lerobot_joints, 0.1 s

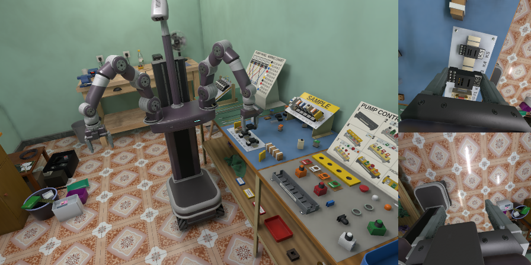R joints 60 11 20 104 0 45 -60, 240 -497 141, 0 0 -100, 0 -100 0, 94. L joints 28 7 27 113 0 30 152, 344 337 91, 4 2 -100, 0 -100 -2, 71. Torso joints 635. Base. Camera 1386 -256 776, -83 22 -51, 31 94 -10
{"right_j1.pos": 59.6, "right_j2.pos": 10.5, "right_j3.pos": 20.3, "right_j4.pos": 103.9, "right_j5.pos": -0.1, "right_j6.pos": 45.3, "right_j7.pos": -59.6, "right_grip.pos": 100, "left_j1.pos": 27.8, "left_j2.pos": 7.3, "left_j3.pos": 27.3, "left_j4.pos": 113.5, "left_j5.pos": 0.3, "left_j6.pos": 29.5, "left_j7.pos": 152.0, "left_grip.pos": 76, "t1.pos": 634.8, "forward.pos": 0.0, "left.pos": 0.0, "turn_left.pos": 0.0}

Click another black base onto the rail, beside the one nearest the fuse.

{"right_j1.pos": 59.6, "right_j2.pos": 9.5, "right_j3.pos": 22.4, "right_j4.pos": 102.7, "right_j5.pos": 0.0, "right_j6.pos": 45.4, "right_j7.pos": -59.6, "right_grip.pos": 100, "left_j1.pos": 27.7, "left_j2.pos": 10.0, "left_j3.pos": 27.9, "left_j4.pos": 117.6, "left_j5.pos": 0.8, "left_j6.pos": 22.6, "left_j7.pos": 151.4, "left_grip.pos": 65, "t1.pos": 635.7, "forward.pos": -0.2, "left.pos": 0.0, "turn_left.pos": 0.0}
